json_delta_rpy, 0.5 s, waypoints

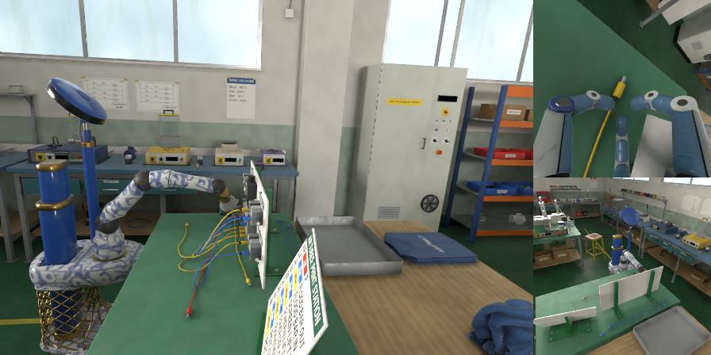R 683 43 35, 34 55 -76, 94 -13 33, 26, tips 0 -21 133, 18 11 133, -18 10 133. Base. Camera 638 -1567 647, 12 96 -24, 99 -11 4

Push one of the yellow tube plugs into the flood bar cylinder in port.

{"arm": {"position": {"x": 1.8, "y": -2.2, "z": -4.0}, "rotation": {"roll": 0.7, "pitch": -0.1, "yaw": 1.5}, "grip": 0.19, "thumb": {"thumb_x": 0.0, "thumb_y": -0.9, "thumb_z": 0.0}, "index": {"index_x": -0.3, "index_y": 0.1, "index_z": 0.1}, "middle": {"middle_x": -0.4, "middle_y": 0.1, "middle_z": 0.4}}, "base": {"forward": 0.1, "left": 0.4, "turn_left": 0.0}}
